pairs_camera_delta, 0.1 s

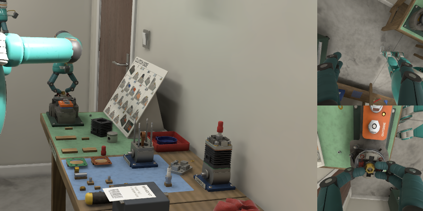R -416 -55 2068, -5 97 22, -89 6 -46, 19, tips 0 -19 129, 12 18 131, -12 17 131. L -714 -292 2152, -6 97 22, 63 21 -75, 126, tips 0 75 145, 12 -74 147, -12 -74 147. Base. Camera 544, 6 -97 -22

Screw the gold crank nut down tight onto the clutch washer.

R: position x=+0 y=+0 z=+1 rotation rx=+1.6 ry=-27.5 rz=-6.6 grip=-10 thumb thumb_x=+0 thumb_y=+5 thumb_z=+1 index index_x=+0 index_y=-4 index_z=+0 middle middle_x=+0 middle_y=-4 middle_z=+0 | L: position x=+0 y=+0 z=+0 | base forward=+0 left=+0 turn_left=+0.0
